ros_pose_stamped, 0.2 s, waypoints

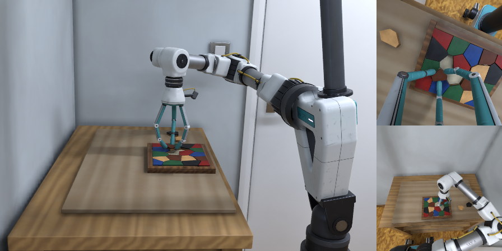R 438 -336 48, 0 0 -100, 16 99 0, 29, tips 0 -18 200, 18 11 200, -20 12 200. Base. Camera 550 1040 476, -12 -96 -25, -99 11 4
pose: {position: {x: 0.4380, y: -0.3363, z: 0.0479}, orientation: {x: 0.081, y: 0.997, z: -0.002, w: 0.000}}
gripper: {position: 0.0289}
thumb: {thumb_x: 0.0000, thumb_y: -0.0183, thumb_z: 0.1997}
index: {index_x: 0.0180, index_y: 0.0111, index_z: 0.1997}
middle: {middle_x: -0.0199, middle_y: 0.0116, middle_z: 0.1996}
base: {forward: 0.0000, left: 0.0000, turn_left: 0.000}

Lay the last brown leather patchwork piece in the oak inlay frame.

pose: {position: {x: 0.4382, y: -0.3363, z: 0.0475}, orientation: {x: 0.081, y: 0.997, z: -0.002, w: 0.000}}
gripper: {position: 0.0335}
thumb: {thumb_x: 0.0000, thumb_y: -0.0209, thumb_z: 0.1997}
index: {index_x: 0.0199, index_y: 0.0127, index_z: 0.1997}
middle: {middle_x: -0.0224, middle_y: 0.0136, middle_z: 0.1995}
base: {forward: -0.0001, left: 0.0000, turn_left: 0.000}
